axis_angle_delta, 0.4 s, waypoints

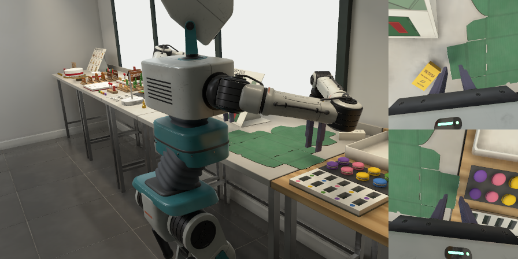R 469 -191 75, 0 9 -100, -1 -100 -9, 36. L 474 330 75, 0 -9 -100, -1 -100 9, 36. Base. Camera -600 -1045 582, 51 81 -30, 83 -55 -6

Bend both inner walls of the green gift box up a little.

right position: 0.2 0.1 -5.9; rotation: -0.16 0.30 0.94 0.5
left position: -0.1 -0.1 -5.9; rotation: 0.73 0.57 -0.38 0.1
base: 0.0 0.0 0.0
